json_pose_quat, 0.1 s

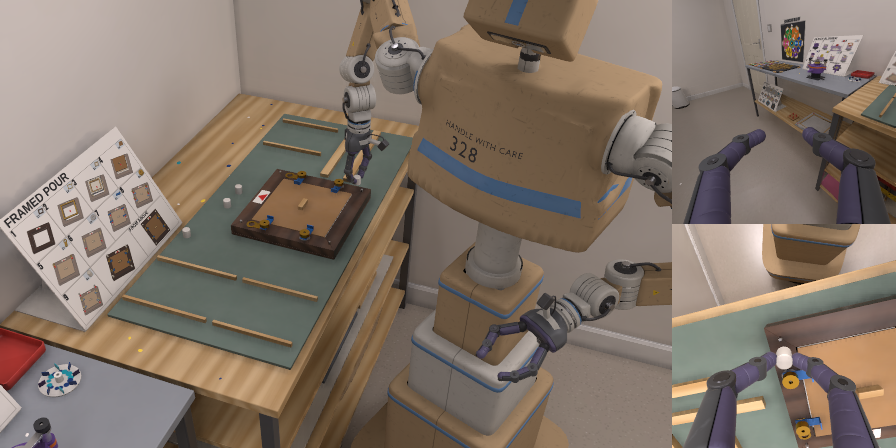R -77 -465 887, 0 0 -100, 100 8 0, 14, tips 0 -16 145, 0 16 146. L 330 180 970, 90 -33 -27, -35 -94 0, 42, tips 0 30 146, 0 -29 147. Base. Camera 1165 510 1937, -61 -51 -61, -65 76 1
{"right": {"position": [-0.077, -0.465, 0.887], "rotation": [0.001, 0.679, 0.734, -0.002], "gripper": 0.014, "thumb": [0.000, -0.016, 0.145], "index": [0.000, 0.016, 0.146]}, "left": {"position": [0.330, 0.180, 0.970], "rotation": [0.107, 0.784, -0.140, 0.595], "gripper": 0.042, "thumb": [0.000, 0.030, 0.146], "index": [0.000, -0.029, 0.147]}, "base": [0.000, 0.000, 0.000]}

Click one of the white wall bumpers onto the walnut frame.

{"right": {"position": [-0.085, -0.461, 0.881], "rotation": [0.000, 0.679, 0.734, -0.001], "gripper": 0.000, "thumb": [0.000, -0.008, 0.142], "index": [0.000, 0.003, 0.141]}, "left": {"rotation": [0.108, 0.784, -0.139, 0.595], "index": [0.000, -0.030, 0.147]}, "base": [0.000, 0.000, -0.001]}
